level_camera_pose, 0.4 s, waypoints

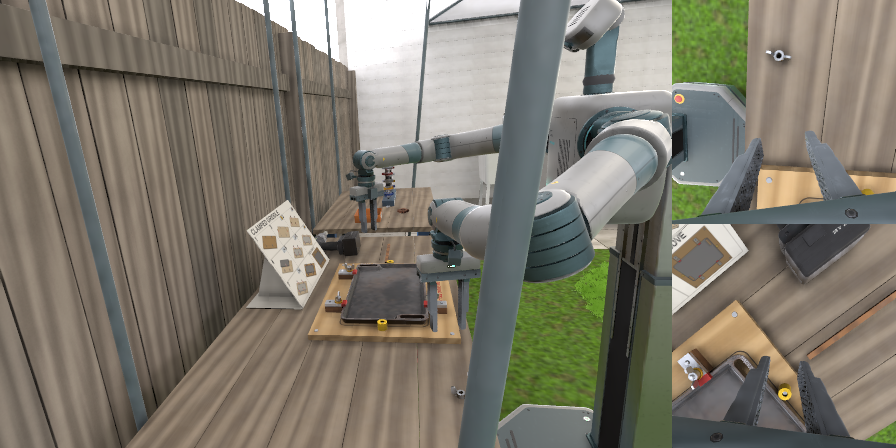R 93 438 1482, 0 100 0, 83 0 56, 35. L 219 487 831, 0 100 1, -100 0 -4, 53. Base. Camera 1372, -2 27 96, 100 8 0
R523609621500600500583500556035 L555622458500600501400500496053 B500500500

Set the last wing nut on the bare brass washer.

L553624434499600500432500426053
